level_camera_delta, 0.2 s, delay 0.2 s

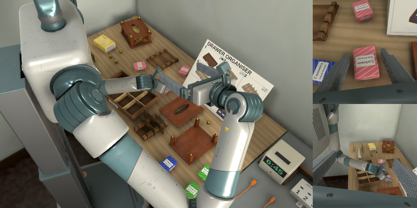R 82 624 631, -50 34 79, 86 14 49, 128. L 58 1175 1086, 46 68 57, 78 0 -62, 71. Base. Camera 1205, 0 78 63, 100 0 0

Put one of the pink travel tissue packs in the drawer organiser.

R500500500500500500500 L499501500500500500462 B500500500
